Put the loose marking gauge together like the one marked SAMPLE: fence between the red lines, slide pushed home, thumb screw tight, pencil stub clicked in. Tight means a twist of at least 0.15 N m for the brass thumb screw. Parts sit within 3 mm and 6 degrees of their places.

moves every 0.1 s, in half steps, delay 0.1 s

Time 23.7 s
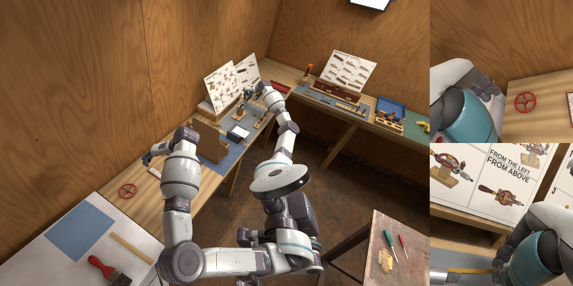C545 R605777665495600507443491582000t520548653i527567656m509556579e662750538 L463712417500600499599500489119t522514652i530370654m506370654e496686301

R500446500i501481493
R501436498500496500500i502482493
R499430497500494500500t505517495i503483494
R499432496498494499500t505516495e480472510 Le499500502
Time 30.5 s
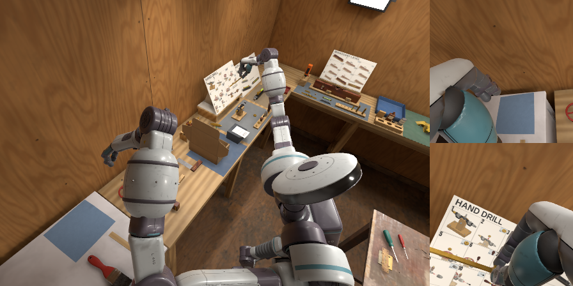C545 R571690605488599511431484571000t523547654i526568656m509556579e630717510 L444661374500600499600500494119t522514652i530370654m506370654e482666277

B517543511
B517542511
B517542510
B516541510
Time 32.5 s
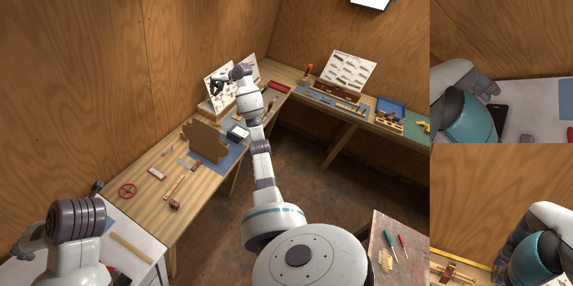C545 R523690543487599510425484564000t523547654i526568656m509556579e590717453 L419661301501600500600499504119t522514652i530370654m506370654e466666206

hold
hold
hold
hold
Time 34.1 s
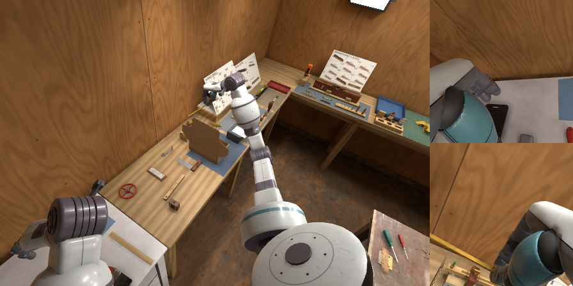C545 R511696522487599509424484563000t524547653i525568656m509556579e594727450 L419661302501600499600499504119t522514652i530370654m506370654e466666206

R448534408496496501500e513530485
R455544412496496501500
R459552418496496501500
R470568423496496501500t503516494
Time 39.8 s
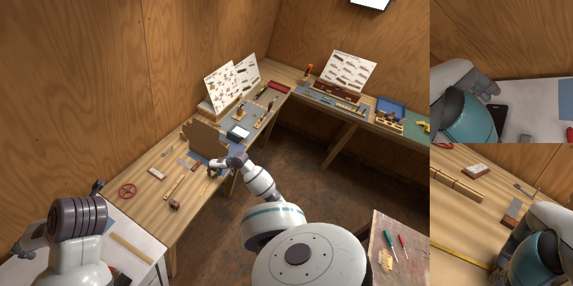C545 R530789458486599496412490547003t522542653i524574655m509555581e641778383 L419661302501600500600500504119t522514652i530370654m506370654e466666206

Rm500499508
Rt499498500m500501505
R500500500i500499500m500502505
R500496500t499499500m500500503
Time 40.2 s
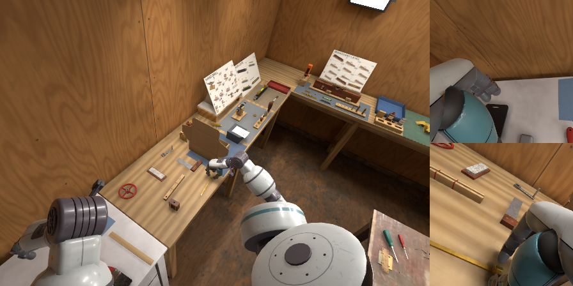C545 R530789458486599496412490547010t522537653i523579655m509554589e641778383 L419661302501600500600500504119t522514652i530370654m506370654e466666206

R500488500m500500502
R498478499t500501500m500500502
R492470498t500502500
R479464493
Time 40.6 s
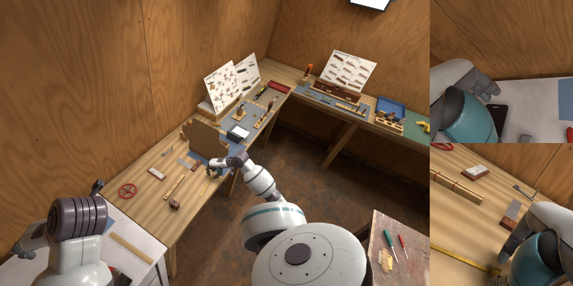C545 R530787458486599496412490547011t521536653i523579655m509555592e641777384 L419661302501600499600500504119t522514652i530370654m506370654e466666206

R463460486
R444462480
R430468475
R428472475
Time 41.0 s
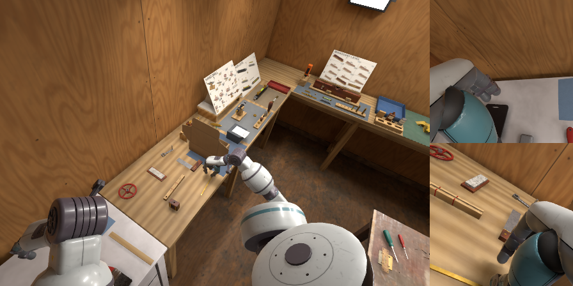C545 R521779455486599496412490547009t521538653i523579655m509555593e636776392 L419661302500600499600500504119t522514652i530370654m506370654e466666206

R436478477e455508534
R455482483
R470488488
Rm500499500
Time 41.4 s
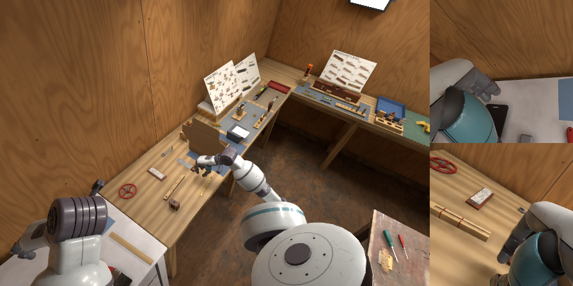C545 R510775451487599496412490546009t521538653i523579655m509555593e629777397 L419661302501600499600500504119t522514652i530370654m506370654e466666206

hold
hold
R500500500
hold
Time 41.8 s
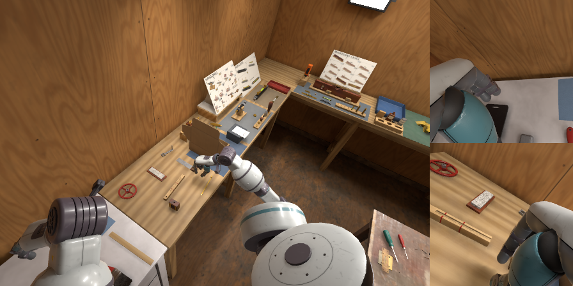C545 R509774450487599496412490546008t521538653i523579655m509554593e628777398 L419661302500600499600500504119t522514652i530370654m506370654e466666206

Rt500499501i500503501m500500501
Rt500488502i500515502m499501513
Rt500470503i502532503m498512538
Rt500457499i504543498m496547555
Rt501465497i506532496m498572545
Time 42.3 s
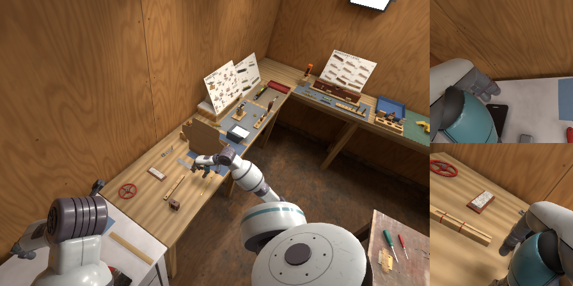C545 R509774450486599496412490546043t521518656i524603658m507559621e628777398 L419661302501600500600500504119t522514652i530370654m506370654e466666206

Rt500476496i505520496m499562522
Rm500531503
Rm500511499
hold
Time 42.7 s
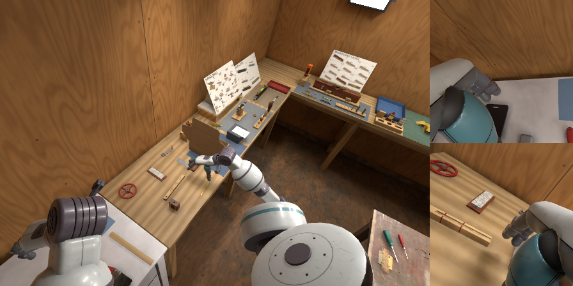C545 R509774450486599496412490546119t521487652i530630653m506627654e628777398 L419661302501600500600500504119t522514652i530370654m506370654e466666206

hold
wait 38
R498500499t500507501i500493501m500496500 L509504505t500497501i500503501m500503500e502496494
R496500499t500511501i500490501m500493500 L522508511t500494501i500506501m500507500e504486493
R494500498t500513501i500488501m500490500 L543516522t500491501i500509501m500510500e509468490
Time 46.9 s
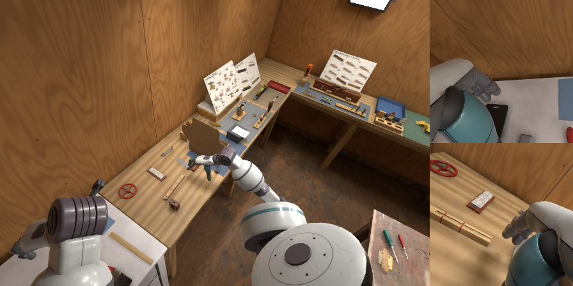C545 R509774450486599496412490546119t521488652i530628654m505629654e628777398 L419661302501600500600499504119t522513652i530371654m506370654e466666206

R492498499501500498500t500511500i500490500m500489500 L561518532t500490500i500510500m500511500e516448484
R488500498t500511500i500490500m500489500 L583530543t500490500i500510500m500511500e522428484
R486500498501500496500t500511500i500490500m500489500 L599538551t500489500i500510500m500511500e530406486
R482498496t500511500i500489500m500489500e493494508 L610538557t500489500i500510500m500511500e541382496
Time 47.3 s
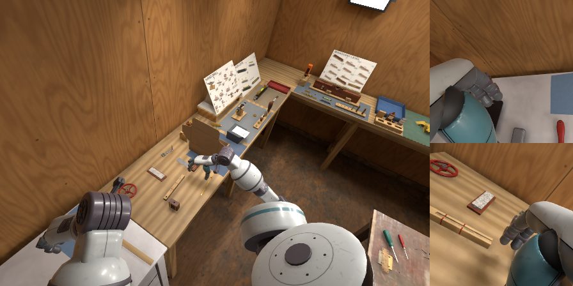C545 R507774450487599496412491546091t521504653i530613655m506616654e627777399 L431665308500600499600500504097t522501653i530384655m506383654e469657203

R484498499501500496500t500511500i500489500m500489500e488496519 L614538558t500494500i500509500m500505500e550370508
R484500499501500496500t500511500i500489500m500489500 L616544558t500495500i500504500m500505500e549384524
R482500498t500510500i500489500m500489500 L615542560m500501500e526430544
R480498498503500499500t500509500i500489500m500489500 L614538562t500488500i500506500m500505500e499476563
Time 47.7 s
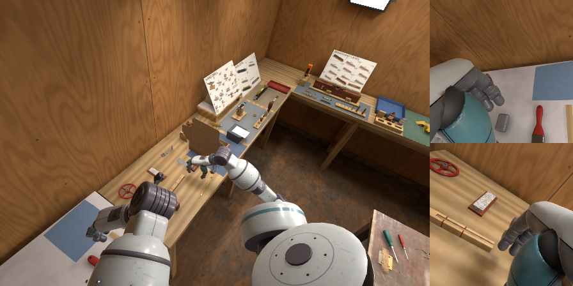C545 R504774449490599496412493546063t521517653i530599655m506602654e624776403 L453674319500600499600500504077t522491653i530395655m506393654e477633205

R482502496t500508500i500489500m500489500 L611544561t500499500i500501500m500502500e487498573
R480500496501500498500t500508500i500495500m500490500 L607548558t500494500i500504500m500503500e491496581
R482502496501498498500t500502500i500496500m500496500 L605550559t500504500i500498500m500499500e494494584
R484502497t500503500m500497500 L592560559501502498500e493502586
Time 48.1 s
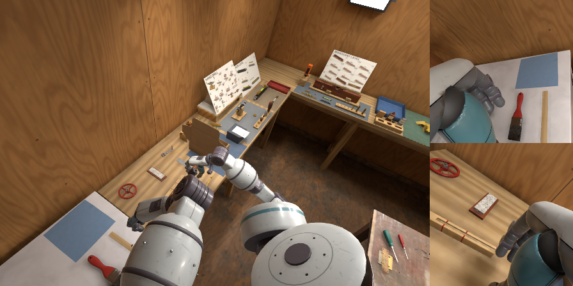C545 R500774448491600497412493546040t521528653i530587655m506588654e622776405 L475682331500600499600500504068t522485653i530397655m506396654e477629219

R486504498501500498500t500501500i500497500m500499500 L576574558
R484502499t501506499i500495499m500498500 L554590555503502497500
R480502496501500498500t500501500i500501500m500499500 L536604552505502497500
R480504496501500498500i500502500 L519614550505504497500
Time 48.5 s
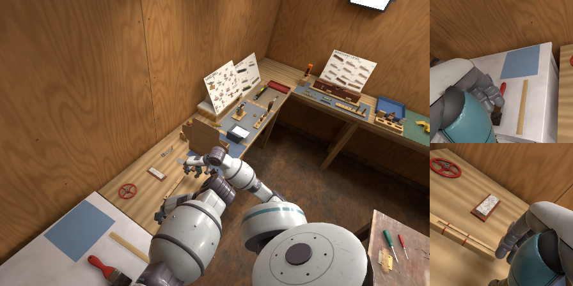C545 R497775448492600498411494546034t521531653i529583654m506586654e619775407 L491696343500600500600500503071t522488653i530396655m506396654e475631237

R482502496 L515620551e481554565
R484502499 L513624550504504499500e484558564
R484502497501500498500 L511624552506504500500e485562560
R484504497 L500620552511508497500e481574544
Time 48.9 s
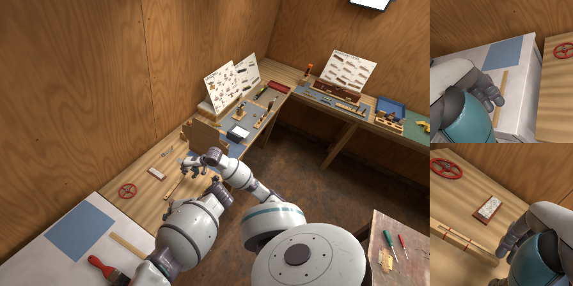C545 R493775447493600498411495546034t521531653i530585655m506585654e616775409 L495720353501600502600499501072t522488653i530396655m506396654e471642251

R482504496e491502508 L485616552516510497500e478580522
R482504496e487502506 L467608550525516495500e472590489
R481502494503500499500e486498506 L454600550533522494500e469594459
R483504494 L435598551541528490500e465612428
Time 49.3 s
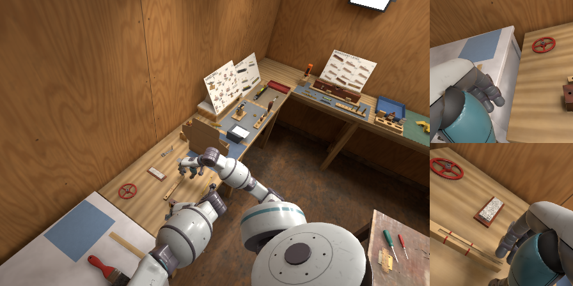C545 R490776447494600498411496546034t521531653i530585655m506585654e613775411 L492746366505599514600496492072t522488653i530396655m506396654e466663255

R483502494501500498500 L423592551547534490500e467624405
R484504497 L416590551550534489500e476636400
R484504497 L417582549549534491500e488638408
R488506498501500498500 L427574544543528491500e496626427
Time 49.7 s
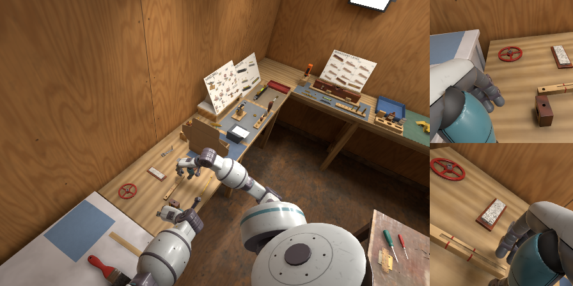C545 R487777446496600499411497546034t521531653i530585655m506585654e611775413 L480762376516592536596495471072t522488653i530396655m506396654e462680242

R490506499 L439562533536524493500e503608446
L457542524528516497500e505580464
R496500499 L470526514520510498500e505556477
L484514505511504499500
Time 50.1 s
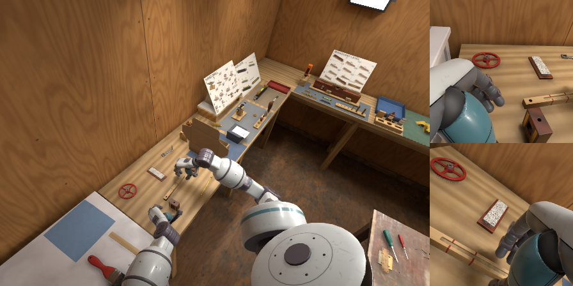C545 R485778446497600499411497546034t521531653i530585655m506585654e609774414 L469774385529580552589498454072t522488653i530396655m506396654e462700233

hold
hold
hold
hold
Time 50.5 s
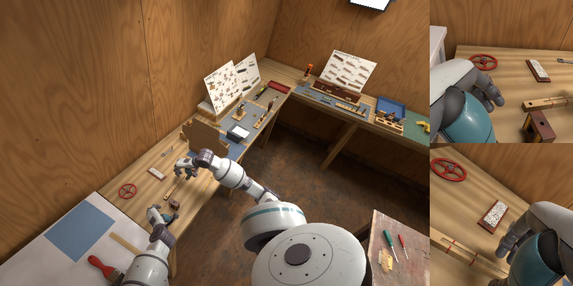C545 R484778445497600499411497546034t521531653i530585655m506585654e609774414 L467776385530578555588500452072t522488653i530396655m506396654e462704231

R496504499 L504502508
R492508498 L508504515
R486514498 L514508530
R480520496 L517512539
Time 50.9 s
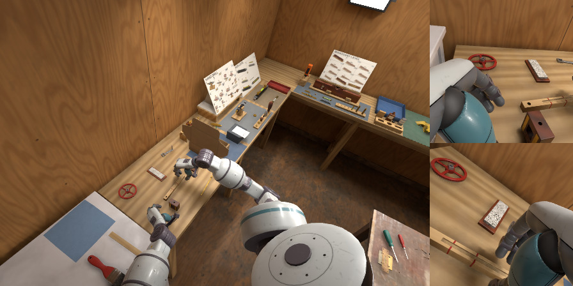C545 R484778445497600499411497546034t521531653i530585655m506585654e609775414 L468776387530577556588500453072t522488653i530396655m506396654e462705232

R477526495500498500500 L523516547e510538541
R477526495 L523516545e514556536
R481524494 L521516540e517570526
R485522495 L515522530e519574519
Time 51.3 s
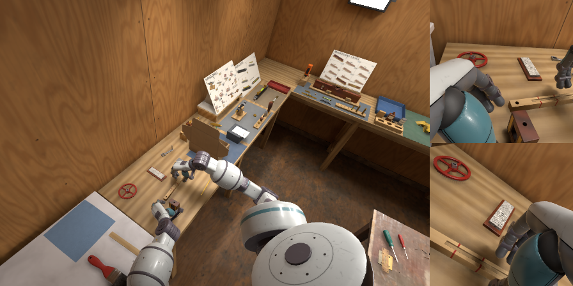C545 R480783444497600499411498545034t521531653i530585655m506585654e606775413 L472779395530578556588500452072t522488653i530396655m506396654e464712240

R490520497 L514520523e519566512
R496518499 L511522518e518554510
R503520499 L510522516e518548510
R502518501 L508520515e517544507
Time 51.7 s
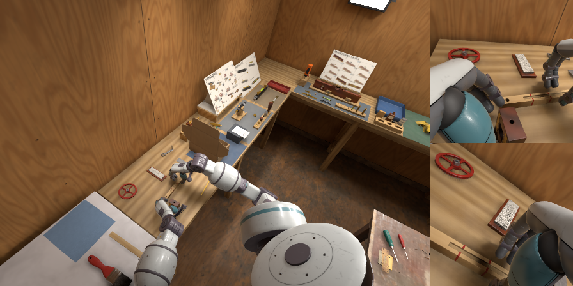C545 R477787443497600499411498545034t521531653i530585655m506585654e606777412 L475783400530578555588500452072t522488653i530396655m506396654e467724243

R500514500 L505516512e515540505
R500510500 L504512508e514536502
L501506503e509522499
Le503510499
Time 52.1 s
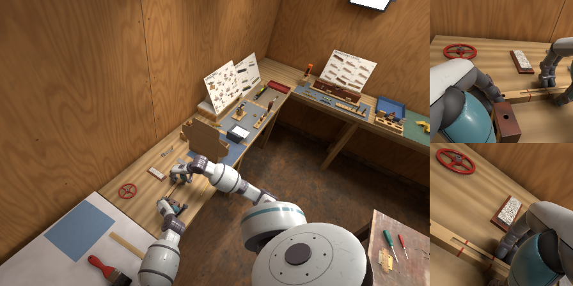C545 R477790443497600499411497545034t521531653i530585655m506585654e606777411 L476786403530578556588500453072t522488653i530396655m506396654e470732245

hold
Rt500502500i500499500m500499500 Lt500498500i500501500m500502500
Rt500505500i500495500m500496500 Lt500495500i500504500m500505500
Rm500496500
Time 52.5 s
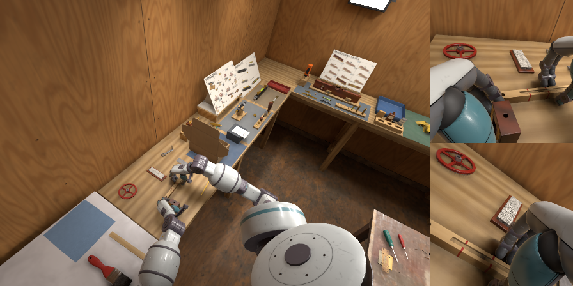C545 R478790443497600499411498545034t521531653i530585655m506585654e606777411 L476787403530577556588500453071t522488653i530396655m506396654e471733245

Rt500505500i500495500m500496500 Lt499495500i500504500m500505500
Rt500505500i500495500m500496500 Lt499496500i500505500m500505500
Rt500505500i500495500m500496500 Lt500496500i500505500m500505500
Rt500505500i500495500m500496500 Lt500497500i500505500m500505500
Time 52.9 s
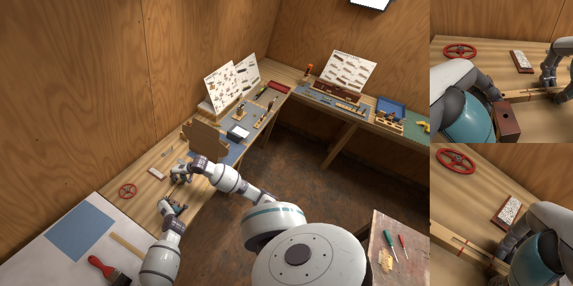C545 R478790443497600499411498545024t521535653i529579655m506580654e606777411 L476787403530577556588500453060t521482653i530401655m506402655e471733245

Rt500506500i500495500m500496500 Lt500496500i500506500m500505500
Rt500503500i501500500m500496501 Lt500501500i500506500m499500500
Rt500501499m500495500 Lt500499500i500501500m500501500
Rt501509497i500494498m500499499 Lt501486498i500507498m500504499
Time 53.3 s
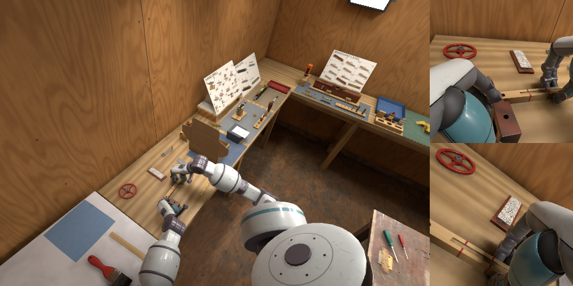C545 R478790443497600499411498545018t521538654i530575655m506576655e606777411 L476787403530577556588500453053t521481653i530407655m506406655e471733245

Rt502522493i499485496m500495497 Lt502472495i500515497m500509498
Rt504534488i499479492m501492495 Lt503465492i500522495m500511497
Rt504535486i499478491m501490495
Ri499478491 L500498500t503465491i500524494m501513496
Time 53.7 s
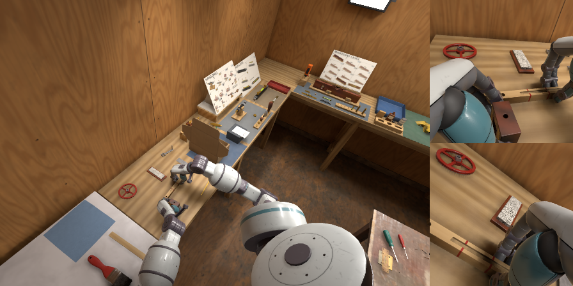C545 R478790443497600499411497545015t521540653i530574655m506575654e606777411 L476787403530577556588500453050t521478653i530408655m505407654e471733245

R500496500 L500496500e505506497
R500490500t504534487 L500490500e508514496
R500478500 L500484500e508516496
R500470500 L500482500e506516496
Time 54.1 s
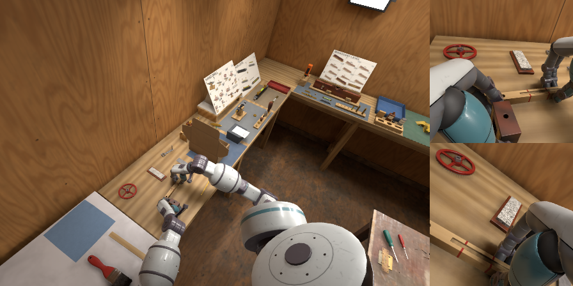C545 R478789443497600499411497545014t521540653i529574655m506575654e606777411 L476786403530577556588500453050t521478653i530408655m506407654e471734244

R498462499 L500480500e505516497
R498464499 L500488500e507518498
R500470500 L500494500e507514498
R500478500
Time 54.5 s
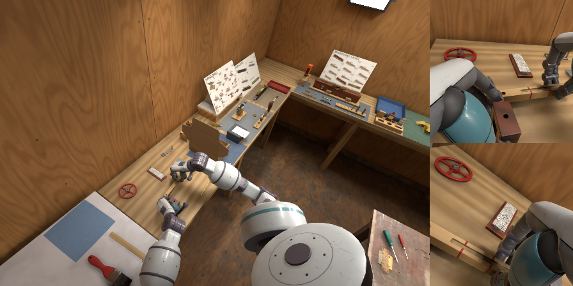C545 R478783443497600499411497545014t521540653i529574655m506575654e605776414 L476783403530578556588500453050t521478653i530408655m506407654e472738244

hold
hold
hold
hold
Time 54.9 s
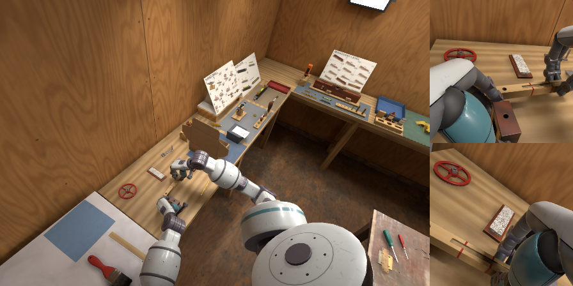C545 R478780443497600499411497545014t521540653i529574655m506575654e604775415 L476782403530577556588500453050t521478653i530408655m506407654e473738244

R508498509 L512496502500498500500e508516502
R519494521503498499500 L523490505500492500500e520538509
R536490539 L546484515500486500500e534562524
R550486554505496497500 L561482526500480500500e539560542
R570486564507496498500 L576490537501478498500e541554562
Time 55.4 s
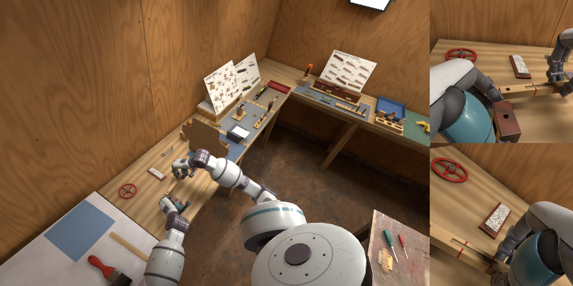C545 R481779447497600500410497544014t521540653i529574655m506575654e607773416 L480780404527577557590500457050t521478653i530408655m506407654e476745245

R583484567508494496500 L580496547501478498500
R595490552508496496500 L569510541498482499500e556558567
R596496529508496496500 L552518534500486500500e563564552
R589506499507496498500 L530524518500490500500e547548530
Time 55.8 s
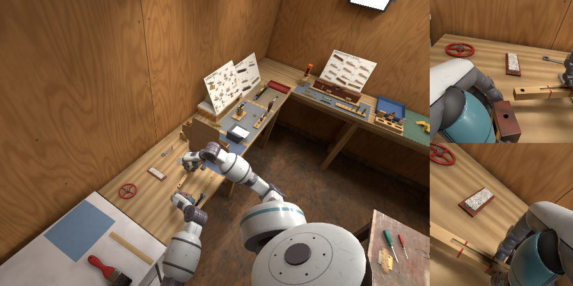C545 R496776460499600505409497541014t521540653i529574655m506575654e618770414 L494779412520577560595499470050t522478653i530408655m506407654e485755258

R574514478505496497500 L514522509e525526514
R551518466 L501516503
R529518467 L500512500
R512514476
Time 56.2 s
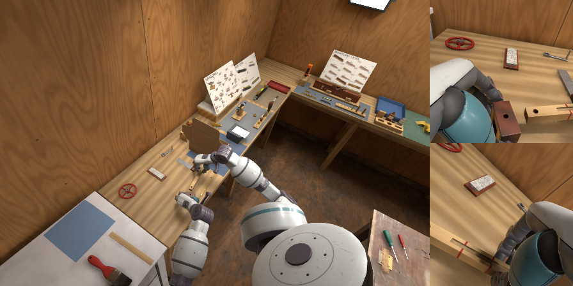C545 R512779457500600509408496539014t521540653i529574655m506575654e632772402 L498784415518577561597499474050t522478653i530408655m506407654e492762262

R502510486
hold
hold
hold
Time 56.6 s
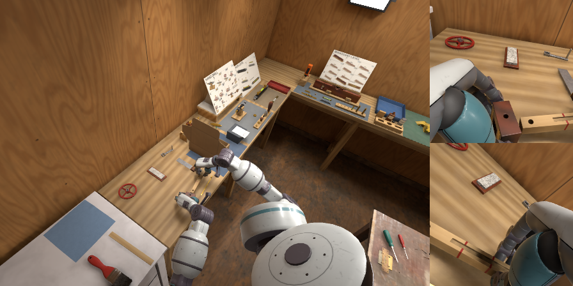C545 R513781454500600509408497539014t521540653i529574655m506575654e633772401 L498784415518577561597499474050t522478653i530408655m506407654e492763262

hold
L500502500
L500506500
L500508500
L500510500t504465491m500513497
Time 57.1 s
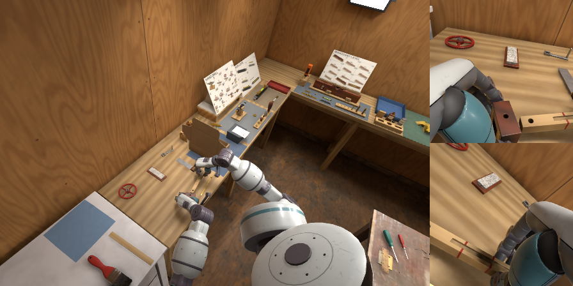C545 R513781454500600509408497539014t521540653i529574655m506575654e633772401 L498785415518577561597499474050t521478653i530408655m506407654e492763261

L500510500
L500510500
L500508500
L500510500
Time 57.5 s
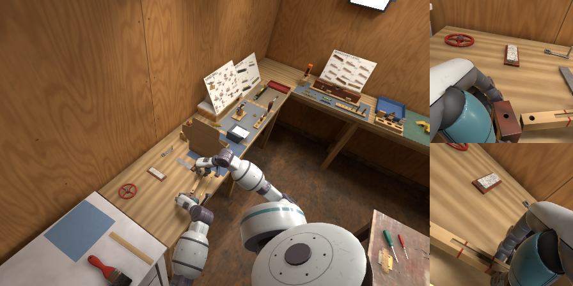C545 R513781454500600509408497539014t521540653i529574655m506575654e633772401 L498787415517577561597499474050t522478653i530408655m506407654e493764261

L500500500
hold
hold
L500500500
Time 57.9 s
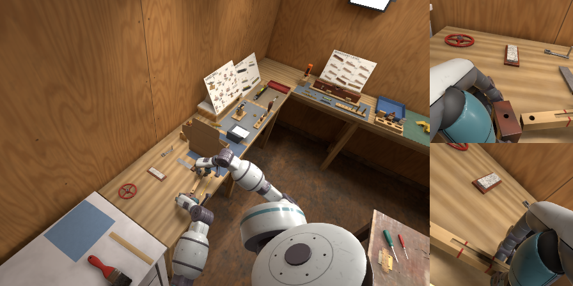C545 R513781454500600509408497539014t521540653i529574655m506575654e633772401 L498787415517577561597499474050t522478653i531408654m506408654e493764261

hold
hold
Lt502480497i499513498m500507499
Lt500498500i500501500m500501500
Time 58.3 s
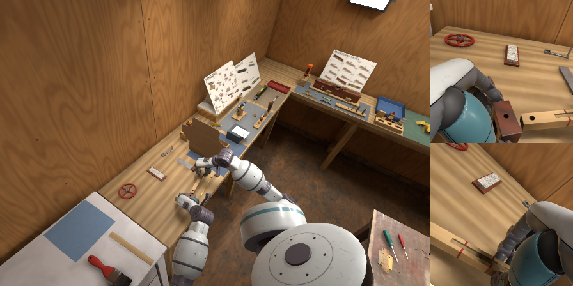C545 R513781454500600509408497539014t521540653i529574655m506575654e633772401 L498787415517577561597499474050t522478653i530408654m506408654e493764261

Rt504533487i500477490 Lt500501500i500499500m500499500
hold
Lt500500499i500499500m500499500
Li500499500m500499500
